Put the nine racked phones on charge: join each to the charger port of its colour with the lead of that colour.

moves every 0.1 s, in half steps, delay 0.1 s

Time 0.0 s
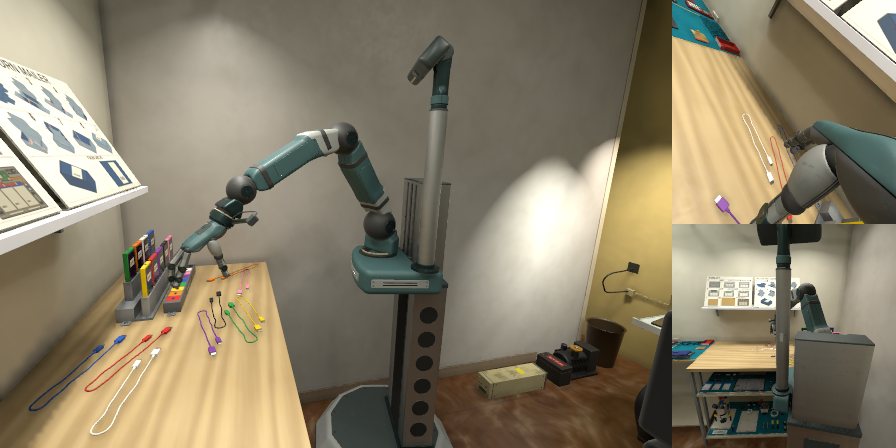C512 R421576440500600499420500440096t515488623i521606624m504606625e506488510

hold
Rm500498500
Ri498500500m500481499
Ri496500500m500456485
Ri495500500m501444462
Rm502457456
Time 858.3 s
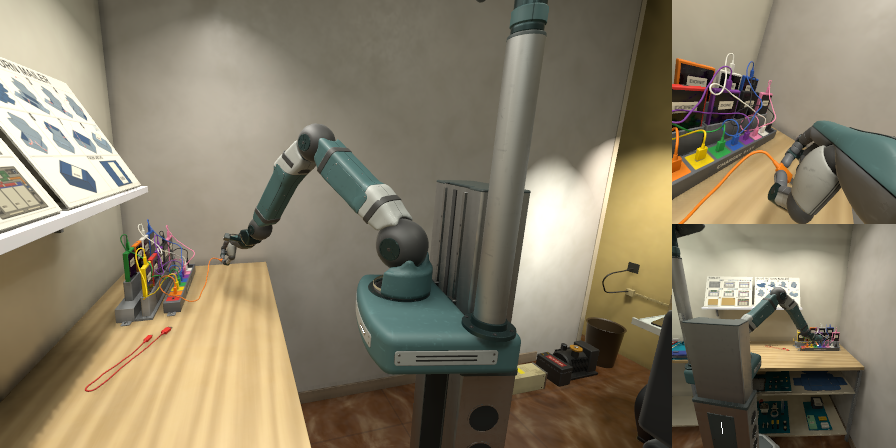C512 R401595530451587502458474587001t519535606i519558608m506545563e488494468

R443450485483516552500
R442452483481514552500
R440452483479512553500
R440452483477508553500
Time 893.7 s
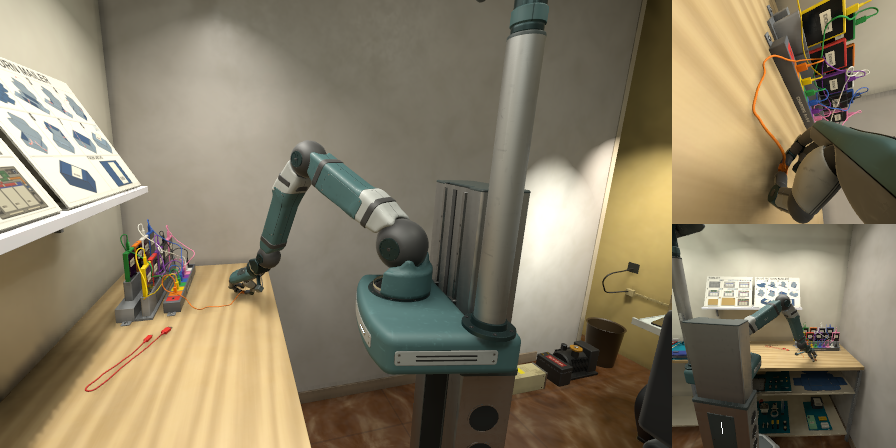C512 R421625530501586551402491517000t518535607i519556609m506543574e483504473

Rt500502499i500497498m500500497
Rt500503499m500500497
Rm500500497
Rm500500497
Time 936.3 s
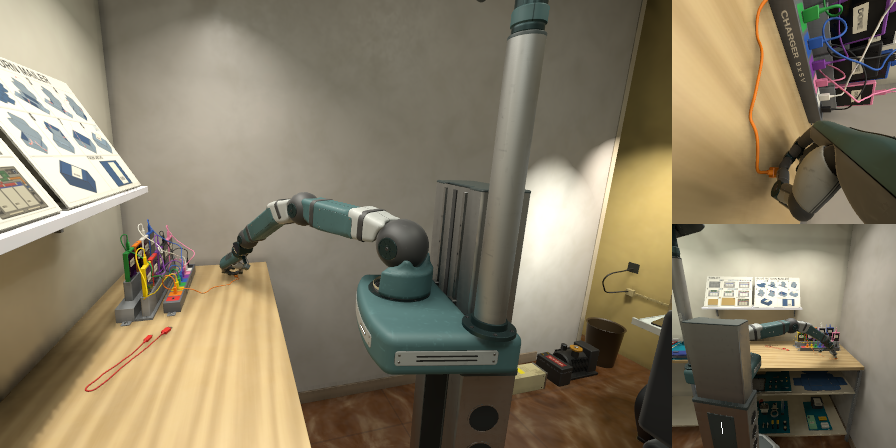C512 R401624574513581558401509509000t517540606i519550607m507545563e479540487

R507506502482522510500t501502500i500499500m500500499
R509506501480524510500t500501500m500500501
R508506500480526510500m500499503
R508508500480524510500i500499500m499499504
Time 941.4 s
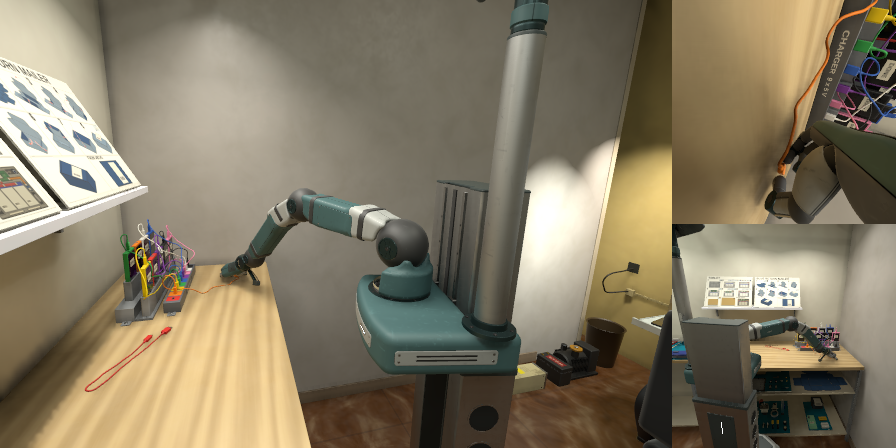C512 R401625575497550587401511490008t517530606i518564608m506544574e479537486

Ri501495500
Ri501495500
Rt500498500i501495500
Rt500499500i500499499
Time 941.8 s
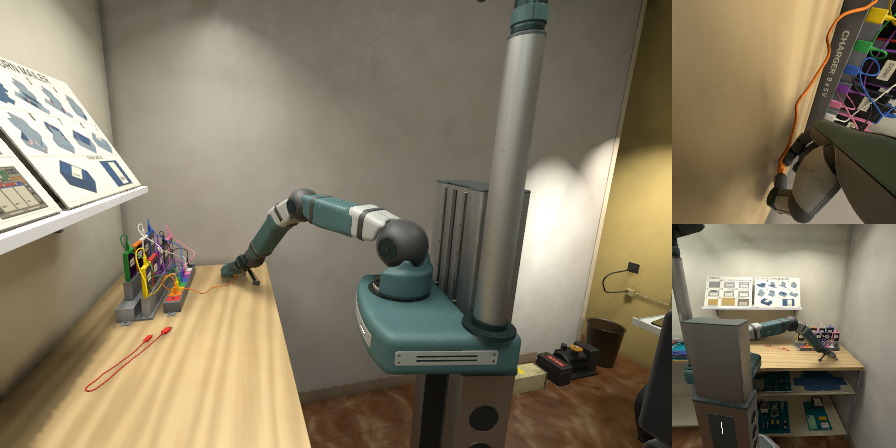C512 R401625575497550587401511490005t517532606i518561608m506544574e479537486

Rt500501499i500498498m500500498
Rt501503499i501497498m500500497
Rm500500497
Rm500500497
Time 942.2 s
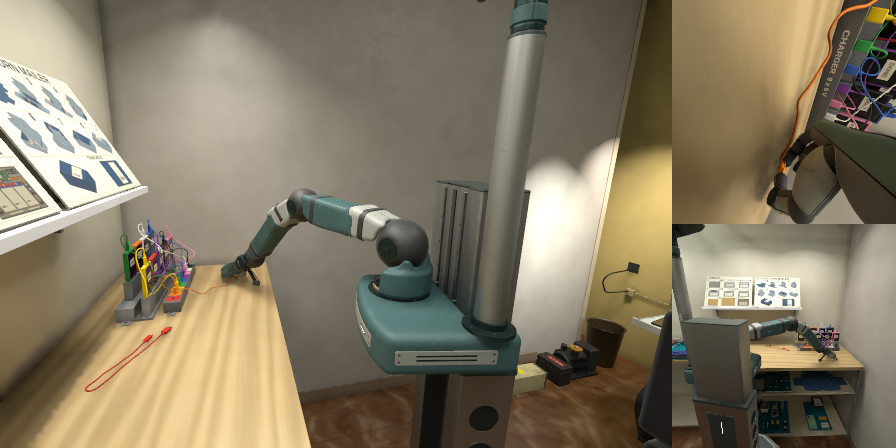C512 R401625576497550587401511490004t518532606i518559607m506544572e479537486

Ri500497499m500500497
Rt500502500m500500497
Rm500500497
hold
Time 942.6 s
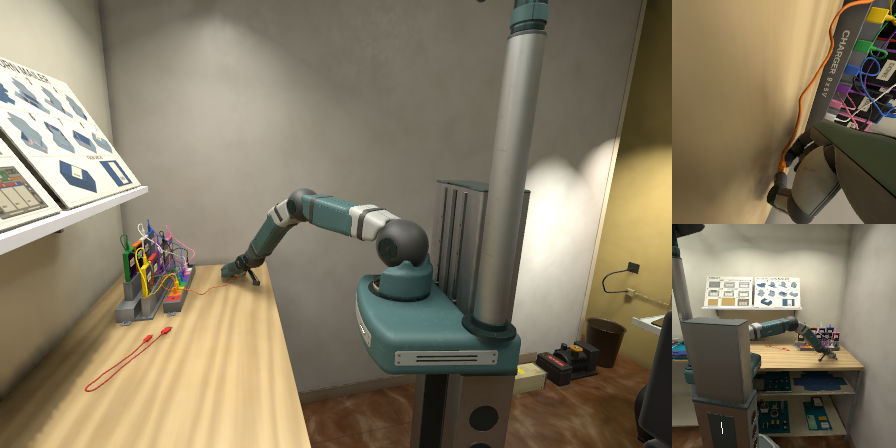C512 R401625575497550587401511490003t518533606i518559608m506544568e479537486

R504502499492504502500
R508502498481510506500
R510502497475516508500
R511502496473518508500
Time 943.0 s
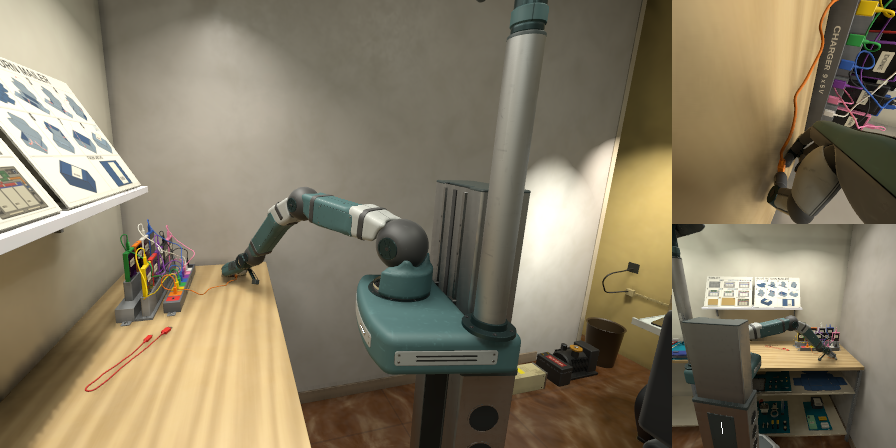C512 R402625575500557582400507494003t518533606i518559608m506544567e479536486

R511500496474518510500
R511500496474518510500m500500501
R511500496473520508500
R510500497473520508500t500501500
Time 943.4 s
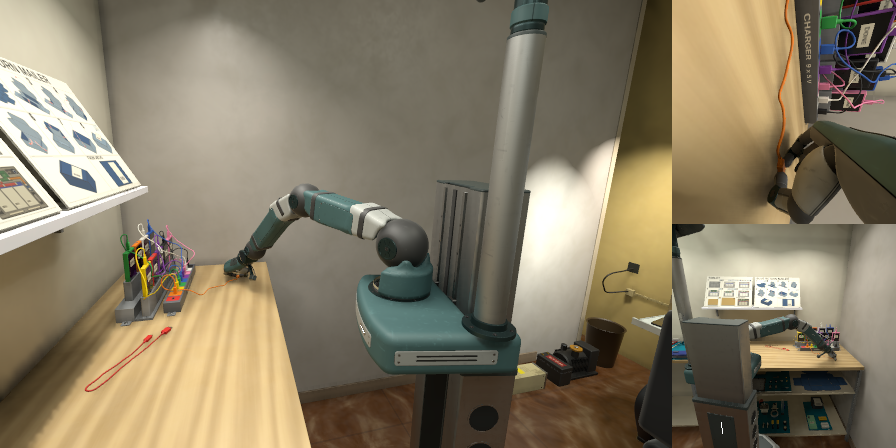C512 R405626574505573569400500507003t518534606i518559608m506544567e480533487

R510500497474520510500
R511502494474522510500
R511502494475522508500
R511502496475522508500
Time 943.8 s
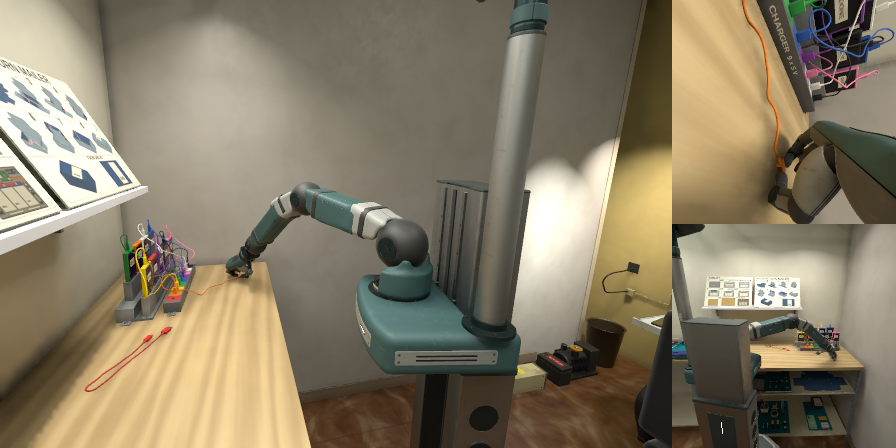C512 R407626572509586550403496526002t517534606i518559607m506544568e481532487

R511502496475522508500
R511502496477524507500
R511502496477524507500
R511502496477524507500
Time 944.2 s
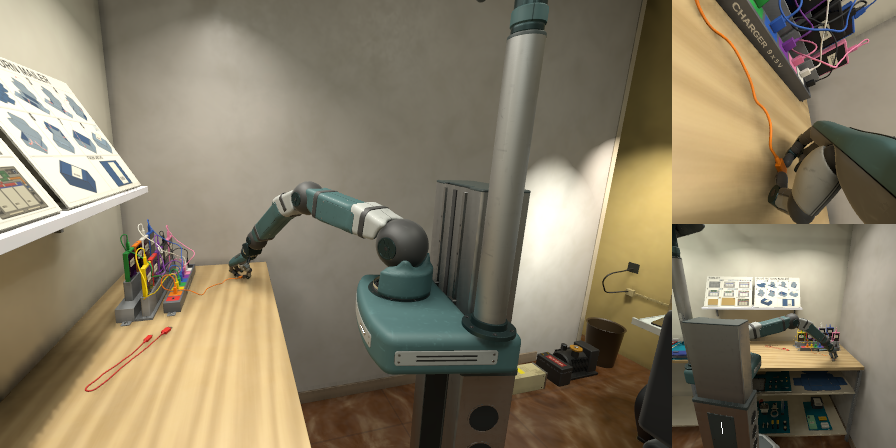C512 R409627570511593534409496541002t517534606i518558607m506544568e482532488

R511502496477526507500
R511502496480526509500
R511502494482526510500
R513502494485526511500
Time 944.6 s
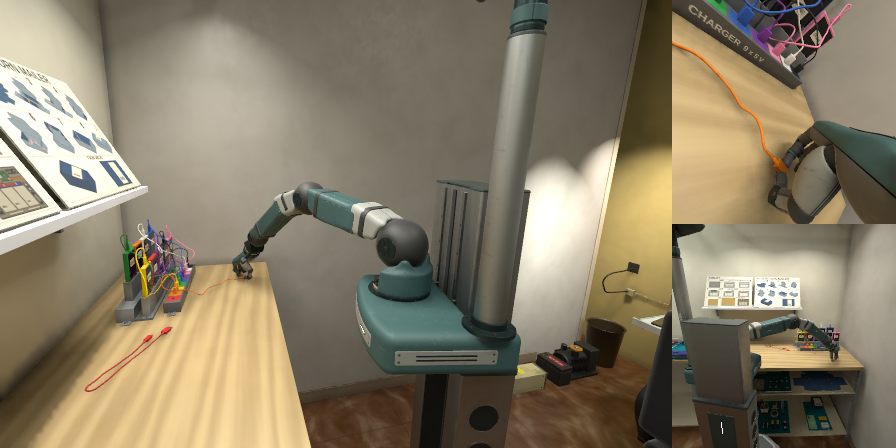C512 R412627569509599514420499560002t517534606i518558607m506544568e483532489

R513502496487526512500
R513502496488526514500
R510502497491520511500
hold
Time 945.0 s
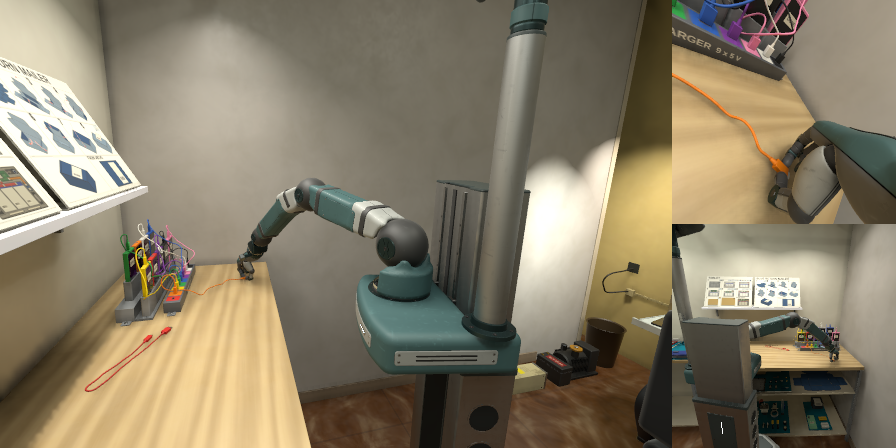C512 R414627567501600504432498573002t517534606i518558607m506544568e484529489

hold
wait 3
Ri500499500
R500500500t499500500i500499500
Rt500498500i500502500
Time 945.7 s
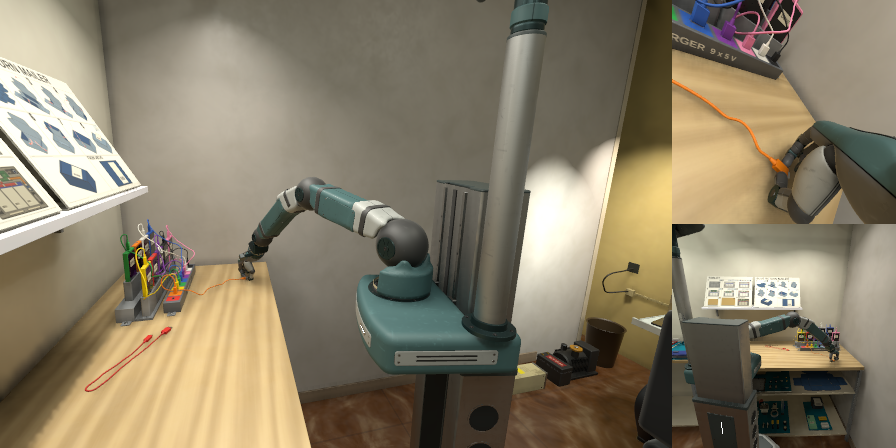C512 R414627567501600504432498574002t518534606i518558607m506544568e484529489

hold
R499500498i500501500
R497500497
R494500494
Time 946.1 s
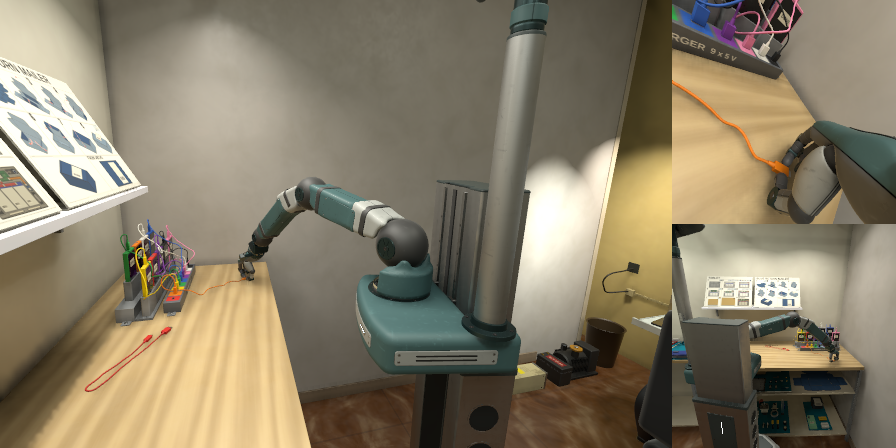C512 R414628567501600504432498574005t517532606i518560607m506544568e484529489

R494500494500498500500
R494500494
R494500494
R496500495
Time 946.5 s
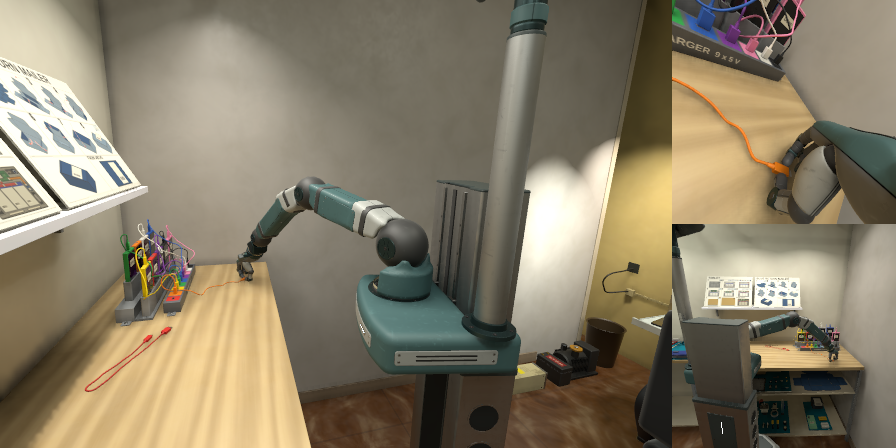C512 R413628566501600504432498573005t517532606i518560607m506544568e484528489

Rt501500500
hold
hold
hold
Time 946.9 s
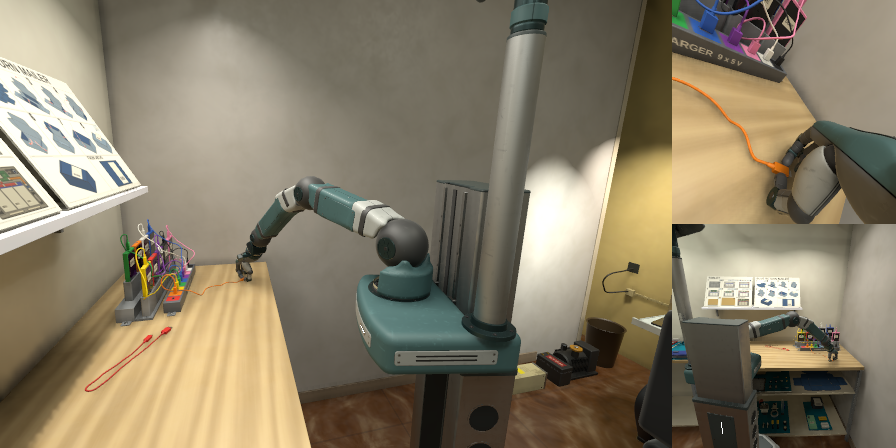C512 R412627565501600504431498573005t518532606i518560607m506544568e483528488

Rt500501501
hold
hold
hold
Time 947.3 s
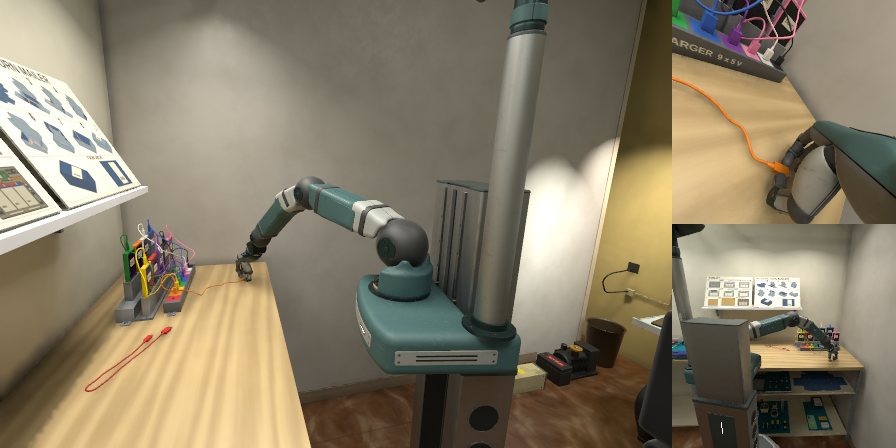C512 R412627565501600504431498573005t518532606i518560607m506544568e483528488

hold
Rt499496500i499503500
hold
Rt499495500
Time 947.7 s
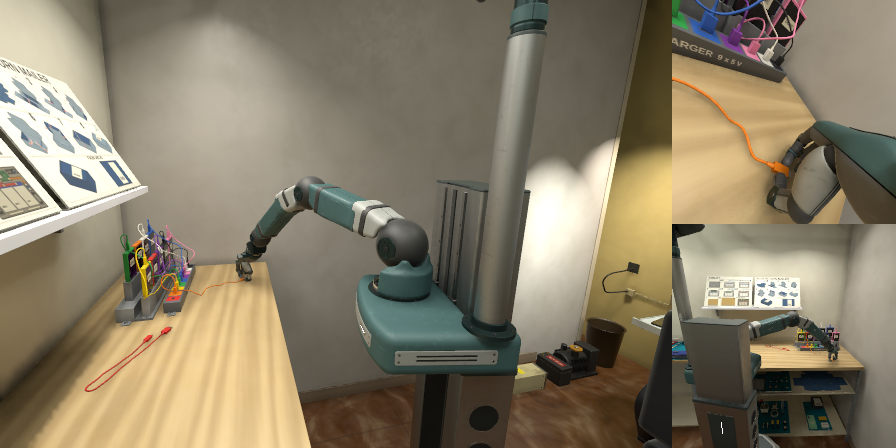C512 R412627565501600504432498573006t518531606i518561607m506544568e483528488

Ri500501500
R499496498t500496500i500503500m500500502
R498490494500498500500t500496500m500500504
R497484490t500499500m500500505
